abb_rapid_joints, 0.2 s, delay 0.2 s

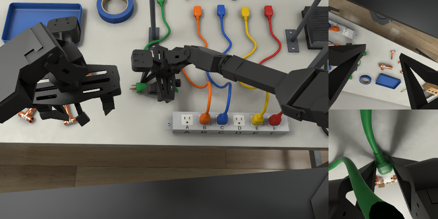R joints 43 46 74 44 40 -78, 440 10 16, 1 62 -78, -100 -2 -3, 26. L joints 59 12 69 2 99 64, 265 108 287, -3 -2 -100, -8 100 -2, 66. Camera 35 -15 840, 38 -3 -93, -8 -100 0
T_ROB_R: MoveAbsJ [43.1,46.3,73.5,43.7,40.3,-78.2], vmax, fine, tool0;
T_ROB_R: g_MoveTo 26.4;
T_ROB_L: MoveAbsJ [59.4,11.7,68.9,2.1,99.2,64.0], vmax, fine, tool0;
T_ROB_L: g_MoveTo 66.0;

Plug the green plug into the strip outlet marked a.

T_ROB_R: MoveAbsJ [43.1,46.2,73.7,44.0,40.3,-78.2], vmax, fine, tool0;
T_ROB_R: g_MoveTo 21.5;
